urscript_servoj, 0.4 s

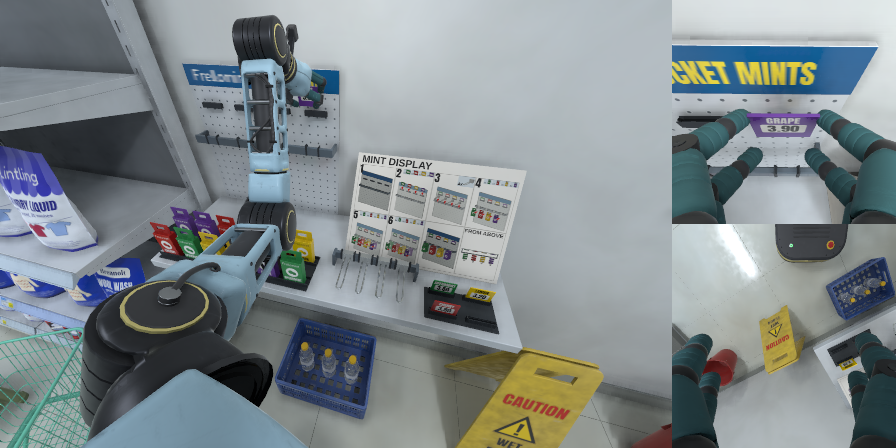R joints -13 147 46 101 -33 94 134, 375 -170 390, 0 0 -100, 0 100 0, 112, tips 19 -66 131, 19 66 131, -19 66 131, -19 -66 131. L joints 61 35 20 91 7 -101 85, 540 593 405, 72 42 -55, 50 -86 0, 52, tips 19 33 131, 19 -35 131, -19 -27 131, -19 26 130. Torso joints 650. Base. Head 45 40. Camera 113 61 560, 54 54 -64, 71 -71 0
servoj([-0.2325, 2.5574, 0.8034, 1.7647, -0.5704, 1.6336, 2.3442]) # right
rq_move(0) # right
set_thumb([0.019, -0.066, 0.131]) # right
set_index([0.019, 0.066, 0.131]) # right
set_middle([-0.019, 0.066, 0.131]) # right
set_ring([-0.019, -0.066, 0.131]) # right
servoj([1.0644, 0.6174, 0.3434, 1.5876, 0.1261, -1.7639, 1.4758]) # left
rq_move(137) # left
set_thumb([0.019, 0.033, 0.131]) # left
set_index([0.019, -0.035, 0.131]) # left
set_middle([-0.019, -0.027, 0.131]) # left
set_ring([-0.019, 0.026, 0.130]) # left
set_torso([0.650])
set_base([0.000, 0.000, 0.0000])
set_head([0.7862, 0.6971])

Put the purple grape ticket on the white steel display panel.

servoj([1.0777, 0.6150, 0.3308, 1.5519, 0.1205, -1.7374, 1.4773]) # left
rq_move(170) # left
set_thumb([0.019, 0.029, 0.131]) # left
set_index([0.019, -0.028, 0.131]) # left
set_ring([-0.019, 0.027, 0.131]) # left
set_base([0.000, 0.000, -0.0005])
set_head([0.7842, 0.6973])
